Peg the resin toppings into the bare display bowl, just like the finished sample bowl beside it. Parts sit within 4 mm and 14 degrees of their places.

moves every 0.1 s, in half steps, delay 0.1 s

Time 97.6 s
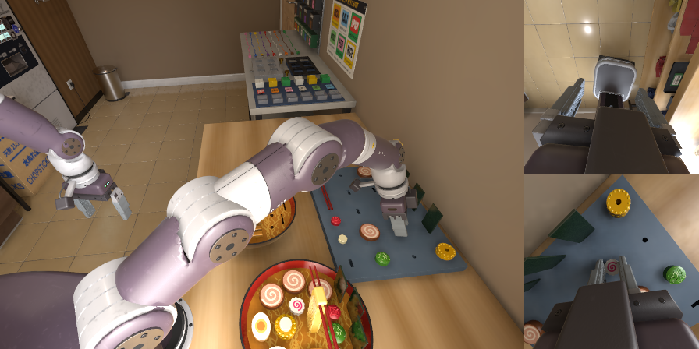C542 R586635353538591483459500409027e513551327 L394625361500600500600500491094e374513323

R467432497
R440434496
R416444494500500500500
R401458492
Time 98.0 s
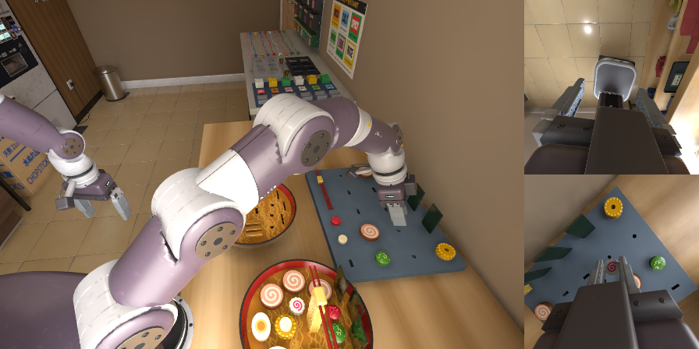C542 R579623353539591483460500408027e507539325 L394625361500600500600500491094e374513323

R394468493
R391476494
R388482495
R388488495
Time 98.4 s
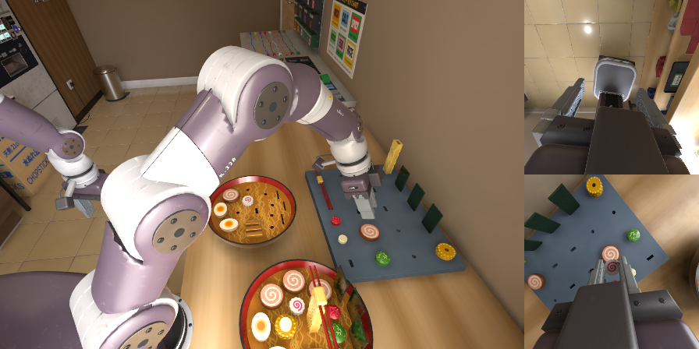C542 R557615352540590483460501408027e492524322 L394625361500600500600500491094e374513323

R388492492
R388494492
R388496492
R388500495
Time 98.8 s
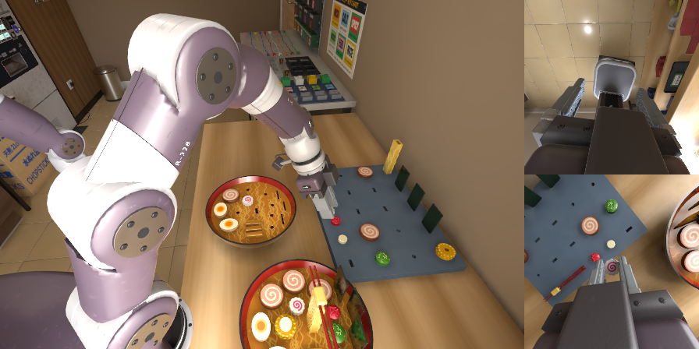C542 R530613350540590483460501408027e475515317 L394625361500600500600500491094e374513323

R387502494
R398506493
R414512493
R441520494
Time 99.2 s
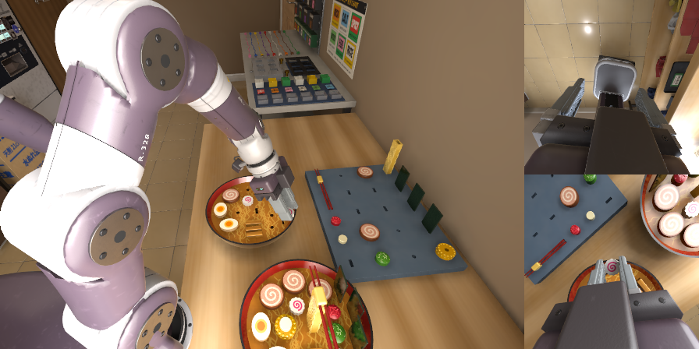C542 R507614349540590483460500408027e465512315 L394625361500600500600500491094e374513323

R474526497
R494522499
R500510500
R498502499
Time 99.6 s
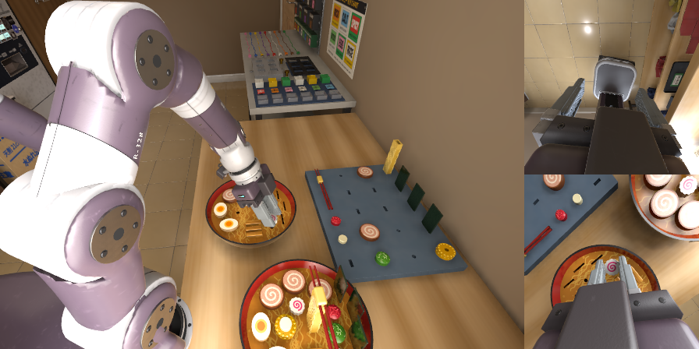C542 R502619349539591483460500409027e465513317 L394625361500600500600500491094e374513323

hold
hold
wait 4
R499500497
R500504496499500497500
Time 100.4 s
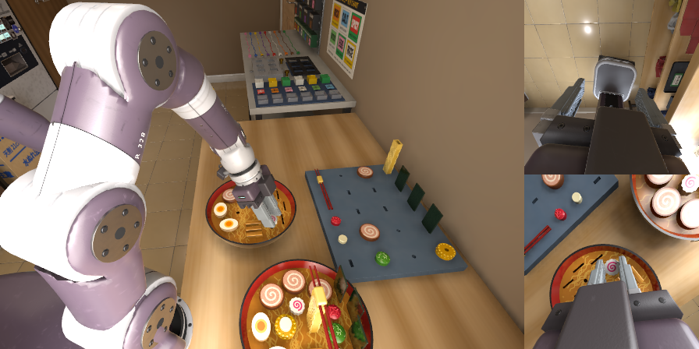C542 R502619349539591483460500408027e465513317 L394625361500600500600500491094e374513323

R500508496
R501508498
R501508498
R499508497
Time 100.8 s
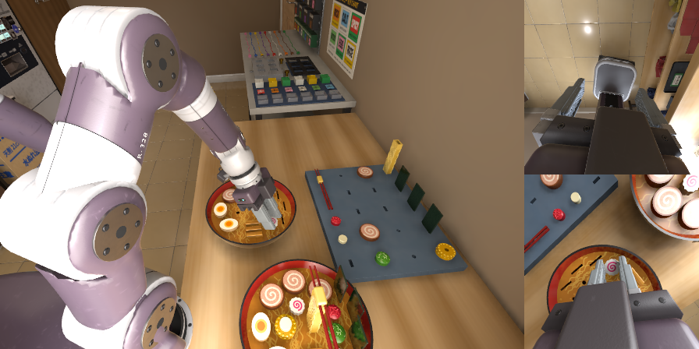C542 R503621348540590482460500408027e465515319 L394625361500600500600500491094e374513323

R499508497
R498508499
R498508499
R498508499
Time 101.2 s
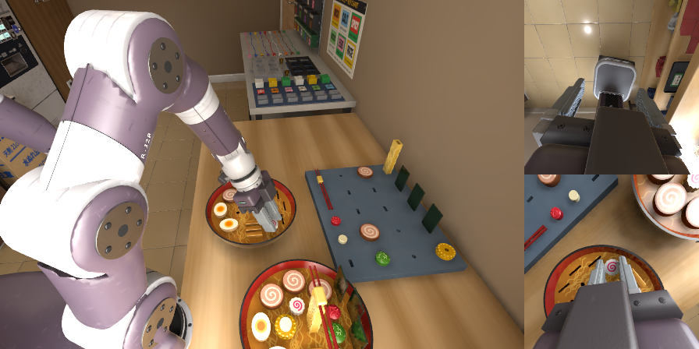C542 R503623348540590482460500409027e466515320 L394625361500600500600500491094e374513323

R499508497
hold
hold
R498498499
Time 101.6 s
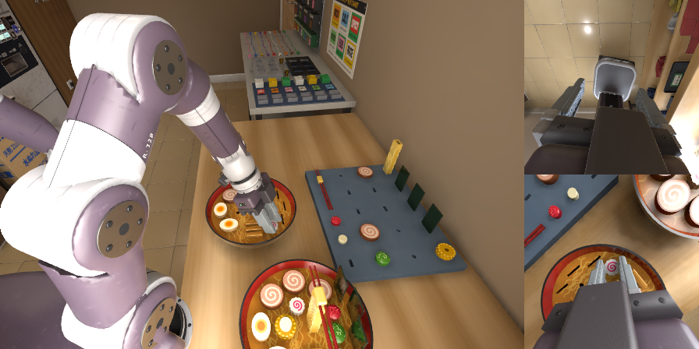C542 R503625348540590482460500408027e466516321 L394625361500600500600500491094e374513323

hold
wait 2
R499498497500500500510
R499498497500500500507
hold
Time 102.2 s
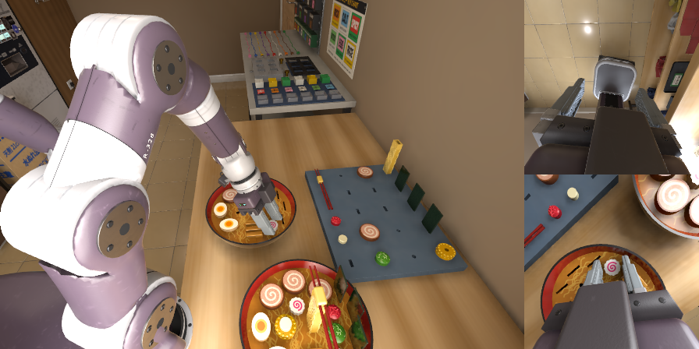C542 R503625348540590482460500408034e466516321 L394625361500600500600500491094e374513323

hold
R498494499
R498478499
R504460497
R516448495500496500500
